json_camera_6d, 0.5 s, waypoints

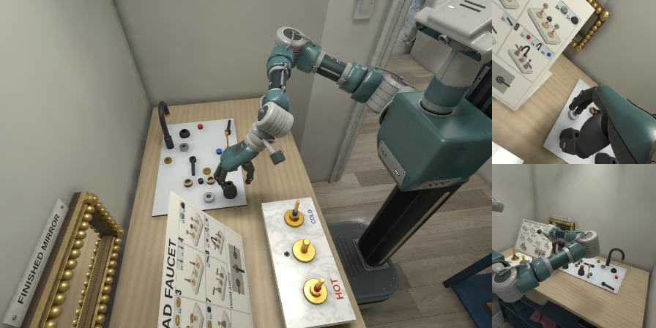R -28 54 735, 1 69 73, -98 15 -13, 51, tips 15 14 125, 24 79 126, 7 80 125, -10 40 66, -21 39 59. Base. Camera 717, -2 -67 -74
{"arm": {"position": [-0.028, 0.054, 0.735], "rotation": [0.202, 0.710, -0.675, -0.979, 0.154, -0.130], "gripper": 0.051, "thumb": [0.015, 0.014, 0.125], "index": [0.024, 0.079, 0.126], "middle": [0.007, 0.080, 0.125], "ring": [-0.010, 0.040, 0.066], "little": [-0.021, 0.039, 0.059]}, "base": [0.000, 0.000, 0.000]}

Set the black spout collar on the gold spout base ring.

{"arm": {"position": [-0.134, -0.050, 0.869], "rotation": [-0.371, 0.678, -0.634, -0.929, -0.263, 0.262], "gripper": 0.051, "thumb": [0.015, 0.014, 0.125], "index": [0.024, 0.079, 0.126], "middle": [0.007, 0.080, 0.125], "ring": [-0.010, 0.040, 0.066], "little": [-0.021, 0.039, 0.059]}, "base": [0.000, 0.000, 0.000]}
